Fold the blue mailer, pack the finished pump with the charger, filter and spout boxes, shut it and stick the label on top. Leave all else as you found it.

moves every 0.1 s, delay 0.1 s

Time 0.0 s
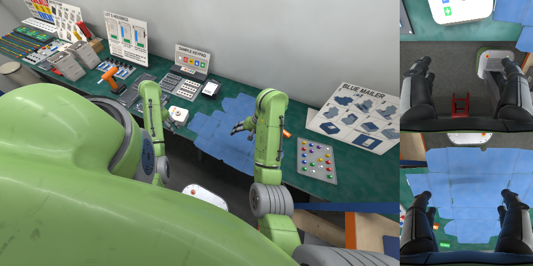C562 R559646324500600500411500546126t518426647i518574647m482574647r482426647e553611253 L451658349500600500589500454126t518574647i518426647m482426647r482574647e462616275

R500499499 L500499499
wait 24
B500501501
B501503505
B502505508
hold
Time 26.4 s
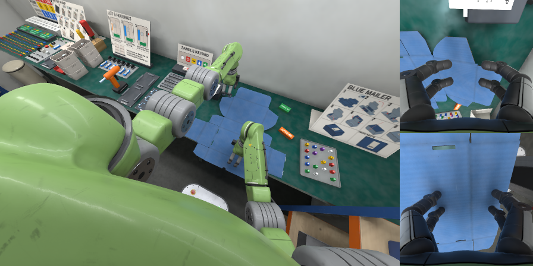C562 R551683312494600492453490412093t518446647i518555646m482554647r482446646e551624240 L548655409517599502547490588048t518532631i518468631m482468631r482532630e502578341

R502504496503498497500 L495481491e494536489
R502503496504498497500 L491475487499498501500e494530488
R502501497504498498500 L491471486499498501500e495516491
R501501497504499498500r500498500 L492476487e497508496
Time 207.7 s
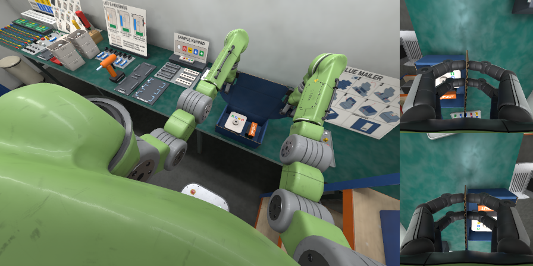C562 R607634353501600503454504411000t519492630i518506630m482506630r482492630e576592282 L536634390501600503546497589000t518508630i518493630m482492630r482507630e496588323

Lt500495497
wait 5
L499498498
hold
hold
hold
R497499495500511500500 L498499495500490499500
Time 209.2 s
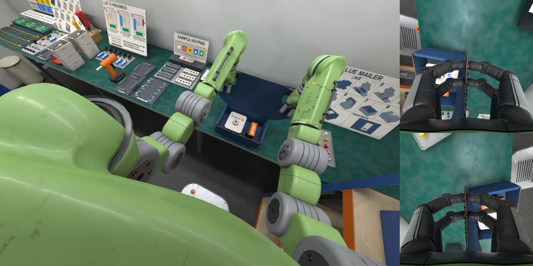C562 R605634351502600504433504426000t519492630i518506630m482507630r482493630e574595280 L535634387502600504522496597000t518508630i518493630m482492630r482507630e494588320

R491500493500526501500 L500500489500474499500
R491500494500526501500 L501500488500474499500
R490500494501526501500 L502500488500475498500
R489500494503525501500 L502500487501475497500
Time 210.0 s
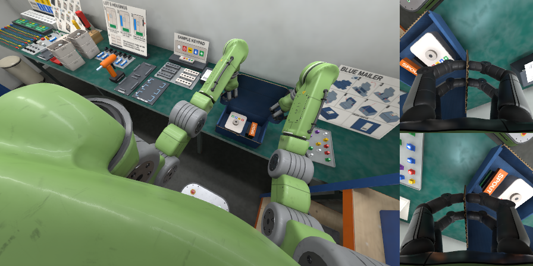C562 R597635346504600509400505495000t519491630i518506630m482507630r482493630e570605275 L535635378505600508447495585000t518508630i518493629m482493630r482507630e491589310

R488502496506525501500 L505502488502475495500
R489502498506524501500e497508498 L506502488502476494500e498512489
R489502498507524501500e496502498 L506503489503476494500e497517488
R488505495510522500500e488511480 L504505487506478492500
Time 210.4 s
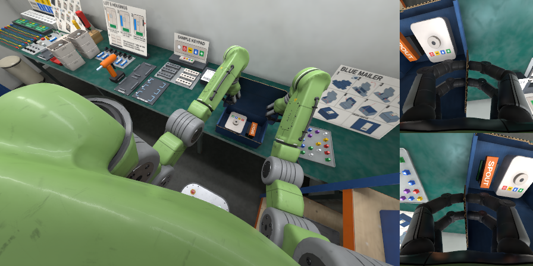C562 R592636345508599515405502533000t519491630i518506630m482507630r482493631e566612272 L537636374508599515419498558000t518508630i518493629m482493630r482508630e488593304

R488508492515518498500 L502509485510483490500
R489513487519510494500 L498514483516490488500
R491518484521503490500 L494519482520497488500
R492521484522501488500 L493522483522500488500
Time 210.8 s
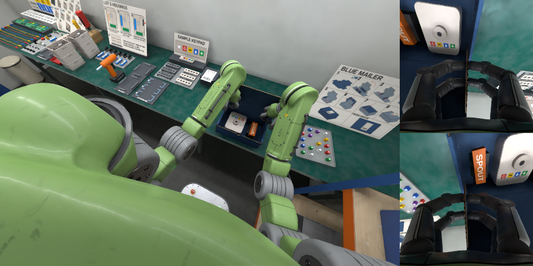C562 R588639343517593533417496555000t519492630i518506630m482507630r482493631e560622260 L538639369517593533407504535000t518508630i518494629m482493629r482508630e481603291

R493522486523500488500 L494523486523501488500
R494522488522500489500 L494524489522501489500
R496520491519500490500 L496522491520501491500
R497512495512500494500 L498515495513501495500t500496498i500508496
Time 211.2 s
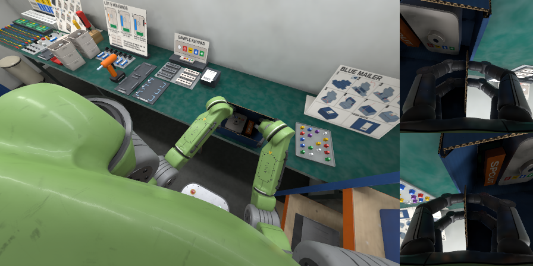C562 R586648339532573560416492554000t519492630i518506630m482507630r482493631e553638234 L536647364532573560408509537000t518508629i518494629m482493629r482508630e465617272

R499504498e498501487 Le494520494
L500504500501500500500
hold
Rt499504498m500490494r500511493
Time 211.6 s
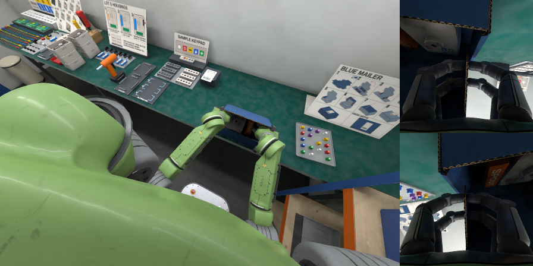C562 R585650337535565568416490553000t519492630i518506630m482507630r482492631e551639225 L535649363535564568408510539000t518508629i518494629m482493629r482508630e460623266

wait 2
R501500501
hold
R501501501
hold
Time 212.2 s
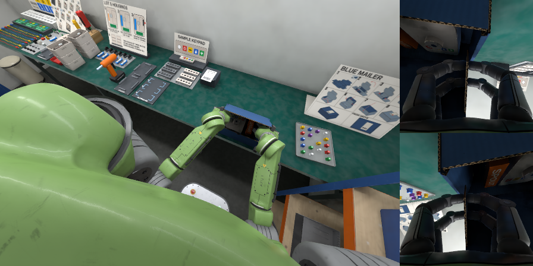C562 R585650338535565568416490553000t518492630i518506630m482507630r482492631e551639225 L535649363535564568408509539000t518508629i518494629m482493629r482508630e461623266

hold
Rt500503499i500494497m500493496r500508495 Lt500497499i500506497m500507496r500491495
Rt500501500i500498499m500497499r500503499 Lt500499500i500502499m500503499r500497499
Rt500499500i500501500m500501500r500499500 Lt500501500i500499500m500499500r500501500
Rt500499500r500499500 Lt500501500
Rt500498500i500502500m500502500r500498500 Lt500502500i500498500m500498500r500502500
R500500500t500497500i500502500m500502500r500498500 Lt500502500i500497500m500498500r500503500
Rt500494500i500507500m500507500r500493500 Lt500506500i500493500m500493500r500507500
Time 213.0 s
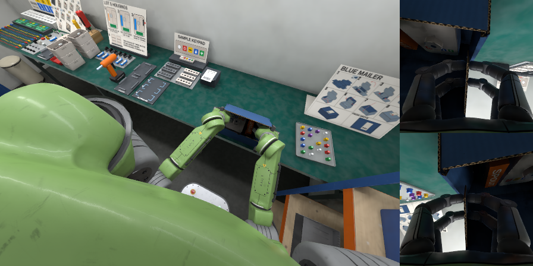C562 R585650338535565568416491553002t518490630i518508630m482508630r482491631e551639225 L535650363535565568408509539002t518510630i518492629m482491630r482509630e460623266

Rt500492500i500511500m500511500r500491500 Lt500509500i500490501m500491500r500509500
Rm500509500r500491499 L500499499t500507501r500509500
Lm500495501
Rr500498499 Lr500502500
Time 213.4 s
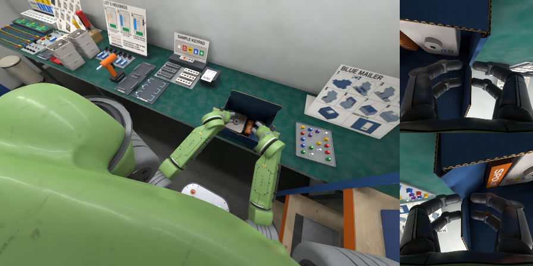C562 R585650338535565567416491553019t518482630i518517630m482517630r482482631e550639225 L535650363535565568408509539019t518518630i518484630m482484630r482518630e460623266

Lr500499500
Rr500501500 Li500499500
hold
hold
Rr500502500
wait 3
R499499499
hold
hold
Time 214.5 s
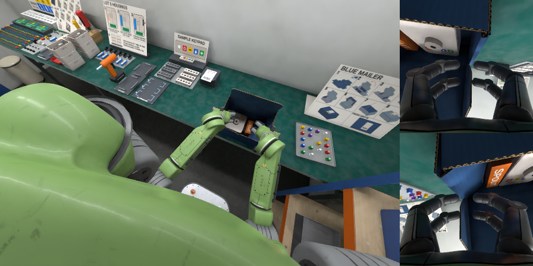C562 R585650338535565568416491553022t518481630i518519630m482519630r482481631e550639225 L535650363535565568408509539022t518519631i518481630m482482631r482519630e460623266

R499499499
R496494493r500502500 L497494494
R490484482 L491484483
R489475471499499500500 L486474473500501501500
R494469463496498500500 L483466468501504504500e483495485
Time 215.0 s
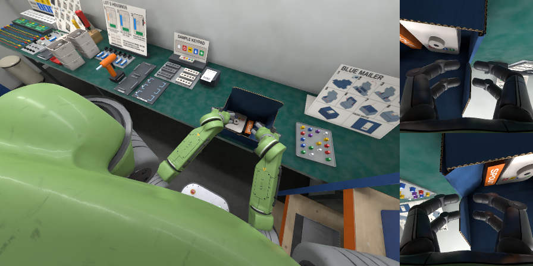C562 R582646332535565568416491553022t518481630i518519630m482519630r482482631e550639222 L533645358535565568408509539022t518519631i518481630m482482631r482519630e458622263

R506470459491497501500r500499499e498493495 L484463470503509509500e488501491
R522476459486496502500e500493510 L489464478504516516500e499503500
R524486468486496503500r500499500 L492468486505520521500e508503508
R511496485489496502500 L494470491506522523500
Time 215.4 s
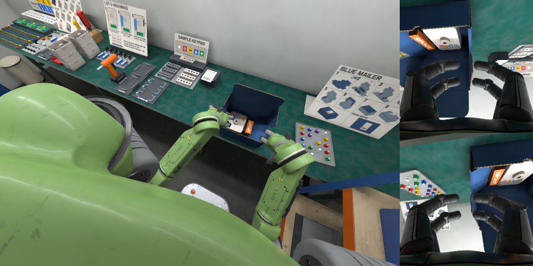C562 R587635316530574560413496549022t518481630i518519630m482519630r482481630e550637220 L527631348535567565417491555022t518519631i518481630m482481631r482519630e454623261

R492508502493497499500 L496471493506522523500
R475516518500499497500 L498472493505522522500
R464521528505500497500 L502473494506522522500
R461522531506500497500 L509476497507522521500
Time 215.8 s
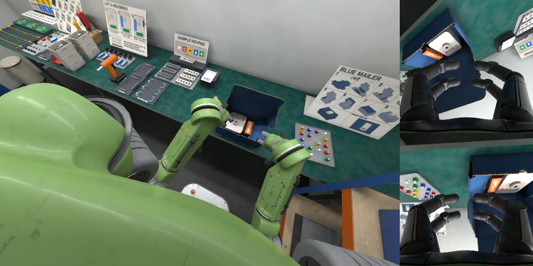C562 R581640319530577556411500546022t518481630i518519630m482519630r482481631e550636222 L525619344533573560447461576022t518519631i518481630m482481631r482519630e458620265

R465521528506500497500 L516479501508523520500
R473516522505500498500 L521482504508523519500
R482511514504499499500 L524483505508523518500e529494522
R492505506 L525483504508523518500e530494521
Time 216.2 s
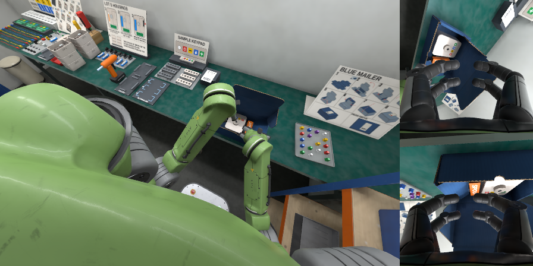C562 R568648330533572562411501546022t518481630i518519630m482519630r482481631e550638222 L533610345530576558490442581022t518519631i518481630m482481631r482519630e468616272

L524483503508523518500e528491518
L522484503508521516500
L517489502506515511500
L507494501503507505500
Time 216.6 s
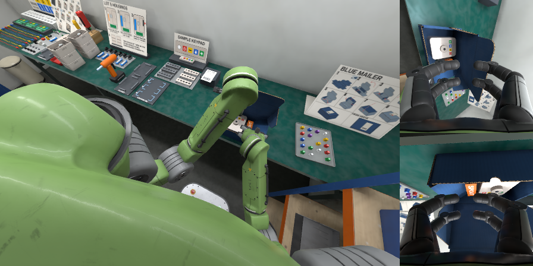C562 R567649331533571563411500546022t518481630i518519630m482519630r482481631e550639223 L543603347529577557531436570022t518519631i518481630m482481631r482519630e480611280

R499499499
L499499499
hold
Rt500495500i500505500m500505500r500495500 L501506501
